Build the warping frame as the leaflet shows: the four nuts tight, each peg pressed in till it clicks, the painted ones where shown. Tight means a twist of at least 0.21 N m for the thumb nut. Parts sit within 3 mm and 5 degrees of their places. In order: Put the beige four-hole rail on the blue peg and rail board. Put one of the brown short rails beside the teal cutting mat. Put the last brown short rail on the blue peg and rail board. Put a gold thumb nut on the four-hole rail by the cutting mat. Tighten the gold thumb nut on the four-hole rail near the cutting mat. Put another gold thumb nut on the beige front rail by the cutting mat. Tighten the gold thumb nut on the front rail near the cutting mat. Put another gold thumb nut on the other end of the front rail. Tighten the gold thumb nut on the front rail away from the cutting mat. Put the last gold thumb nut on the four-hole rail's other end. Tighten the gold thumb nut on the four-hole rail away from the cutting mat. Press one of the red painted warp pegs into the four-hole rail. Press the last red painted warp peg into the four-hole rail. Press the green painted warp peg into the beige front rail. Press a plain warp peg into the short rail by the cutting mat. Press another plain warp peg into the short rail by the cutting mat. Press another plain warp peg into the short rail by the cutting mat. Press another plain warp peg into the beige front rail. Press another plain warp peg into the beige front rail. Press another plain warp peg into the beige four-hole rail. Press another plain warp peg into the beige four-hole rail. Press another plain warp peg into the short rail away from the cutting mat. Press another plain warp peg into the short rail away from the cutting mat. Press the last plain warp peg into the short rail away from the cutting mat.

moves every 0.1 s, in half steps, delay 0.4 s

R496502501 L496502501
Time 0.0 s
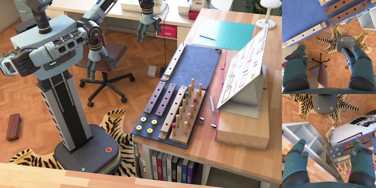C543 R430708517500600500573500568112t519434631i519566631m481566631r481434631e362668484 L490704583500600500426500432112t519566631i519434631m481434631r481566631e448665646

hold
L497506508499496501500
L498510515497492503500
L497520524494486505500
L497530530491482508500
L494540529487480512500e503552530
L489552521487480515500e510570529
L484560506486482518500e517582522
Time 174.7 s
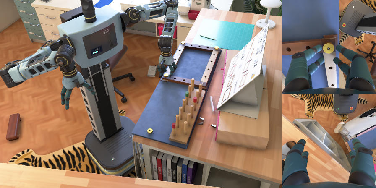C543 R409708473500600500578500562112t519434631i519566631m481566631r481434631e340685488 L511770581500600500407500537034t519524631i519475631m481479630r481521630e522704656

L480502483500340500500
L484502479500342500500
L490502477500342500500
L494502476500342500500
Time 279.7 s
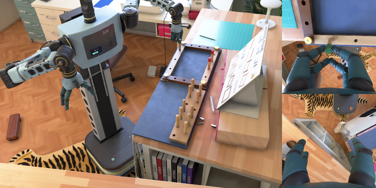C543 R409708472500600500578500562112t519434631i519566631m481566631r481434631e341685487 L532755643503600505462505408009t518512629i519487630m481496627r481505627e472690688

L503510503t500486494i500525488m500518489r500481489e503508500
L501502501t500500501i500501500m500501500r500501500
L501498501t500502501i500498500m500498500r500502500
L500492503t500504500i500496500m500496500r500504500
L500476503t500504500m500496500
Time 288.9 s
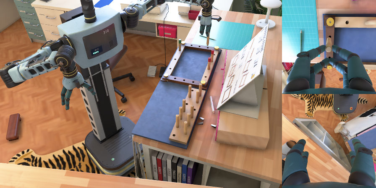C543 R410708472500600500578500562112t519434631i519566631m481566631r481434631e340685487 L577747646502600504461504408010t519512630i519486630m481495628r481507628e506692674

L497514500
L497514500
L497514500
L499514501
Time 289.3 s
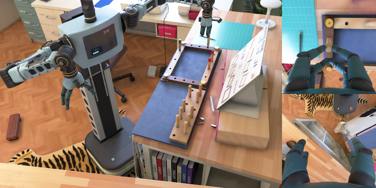C543 R410708472500600500578500562112t519434631i519566631m481566631r481434631e340685487 L578749645502600504462504408010t519512630i519486630m481495628r481507628e507693673

hold
Li500520490m500511494r500489494
Lt500485494i500524488m500515492r500485492
Lt500483492i500527485m500518489r500482489
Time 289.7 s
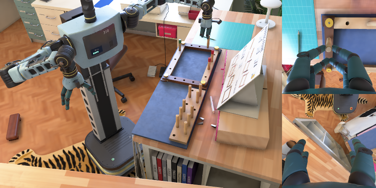C543 R410708472500600500578500562112t519434631i519566631m481566631r481434631e340685487 L578752645502600504462504408010t519512630i519486630m481495628r481507628e507693673

Lt500480490i500530482m500521486r500478486
Lt500478489i500533479m500523484r500476484
L497506503t500476487i500536475m500527481r500473481
L498512504497500503500i500537474m500527480r500472480
L500522506494500503500
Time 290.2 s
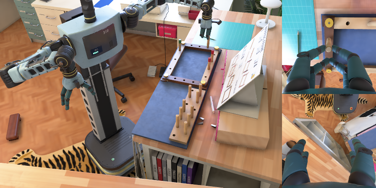C543 R410708472500600500578500562112t519434631i519566631m481566631r481434631e340685487 L578752645502600504462504408009t519512630i519487630m481496627r481506628e507693673

L501528507494500503500
L500530506
Lt500475486r500471479
L500522503500500503500i500537474m500528479
hold
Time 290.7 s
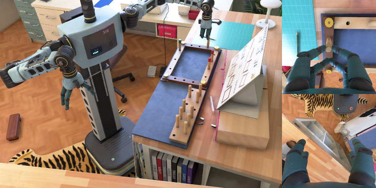C543 R409708472500600500578500562112t519434631i519566631m481566631r481434631e340685487 L578754645501600502461502408008t519512630i519487630m481497627r481506628e507693673

Lt500475486i500538473m500528478r500470478
L501516501
hold
Lt500479489i500533479m500524483r500475483
L501508501t500492497i500514494m500510495r500490495
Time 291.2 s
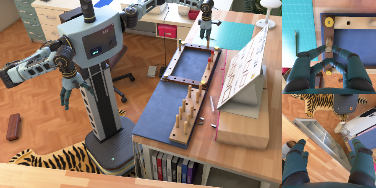C543 R409708472500600500578500562112t519434631i519566631m481566631r481434631e340685487 L578755646501600501462501408008t519511630i519487630m481497627r481506628e507693673

L501500501t500501500i500499500m500499500r500501500
L501496501t500503500i500497500m500497500r500503500
L501490501t500505500i500496500m500495500r500504500
L499476501t500507500i500493500m500490501r500508501
L494458497t500507501i500493501m500488503r500509502e499502501
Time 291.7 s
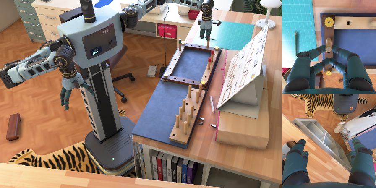C543 R409708472500600500578500562112t519434631i519566631m481566631r481434631e340685487 L578755646501600501462501408008t519511630i519487630m481496627r481506628e507693673

L488450475500506500500t500504501i500497501m500490503r500509502
L483448445500512500500m500493502r500506502
L476462411500520500500m500496501r500504501
L469478385500524500500
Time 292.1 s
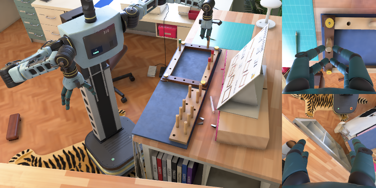C543 R410708472500600500578500562112t519434631i519566631m481566631r481434631e340685487 L579754646500600501462501408019t519517630i519482630m481491628r481511628e507693673

L465492370500526500500
L462498364499526501500
L462500364499528501500
L462500364499528501500
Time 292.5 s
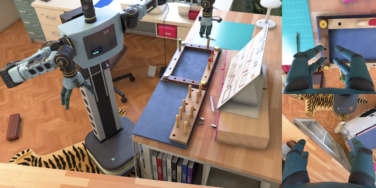C543 R410708472500600500578500562112t519434631i519566631m481566631r481434631e341685487 L577746639501600501457501410026t519521631i519479631m481481631r481520631e508693672

L462500364499528501500
L463502361499528501500i500501500
L464502362500528500500
L464502362499528499500
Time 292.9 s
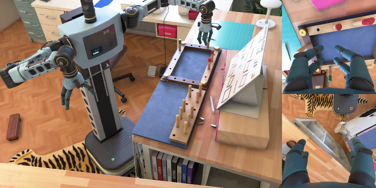C543 R410708472500600500578500562112t519434631i519566631m481566631r481434631e341685487 L571745617500600501444501417026t519521631i519479631m481480631r481521631e513695667

L461502362497530500500e547518409
L461502362497530500500
L461500362497528500500i500499500
L464500362499528499500i500501500
